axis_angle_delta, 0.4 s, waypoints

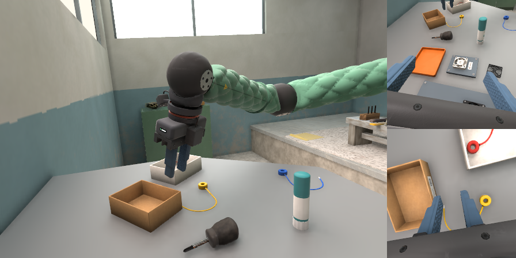R 961 -111 69, 21 -19 -96, -67 -74 0, 30. L 739 284 134, 44 -80 -41, -89 -33 -33, 110. Camera 945 380 260, -6 -98 -21, -99 8 -7

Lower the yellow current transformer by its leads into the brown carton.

right position: 0.0 0.1 -0.9; rotation: -0.52 0.79 -0.32 0.1; gripper: 2.2
left position: 0.0 0.0 0.0; rotation: 0.70 -0.72 0.03 0.1
